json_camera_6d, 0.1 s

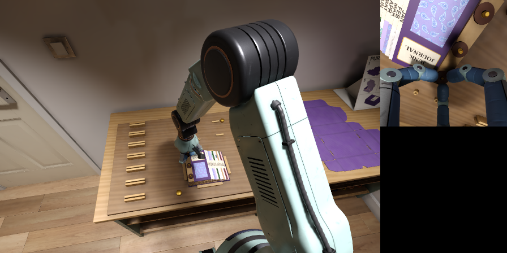R -14 126 780, 0 62 78, -99 12 -9, 16, tips 0 -18 133, 13 7 132, -14 7 132. Base. Head -9 52. Camera 765, 0 -62 -78
{"arm": {"position": [-0.014, 0.126, 0.780], "rotation": [0.150, 0.773, -0.616, -0.989, 0.119, -0.090], "gripper": 0.016, "thumb": [0.000, -0.018, 0.133], "index": [0.013, 0.007, 0.132], "middle": [-0.014, 0.007, 0.132]}, "base": [0.000, 0.000, 0.000], "head": [-0.149, 0.900]}

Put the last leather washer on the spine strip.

{"arm": {"position": [-0.014, 0.127, 0.781], "rotation": [0.149, 0.774, -0.616, -0.989, 0.119, -0.090], "gripper": 0.000, "thumb": [0.000, -0.014, 0.130], "index": [0.010, 0.004, 0.130], "middle": [-0.010, 0.004, 0.129]}, "base": [0.000, 0.000, 0.000], "head": [-0.149, 0.900]}
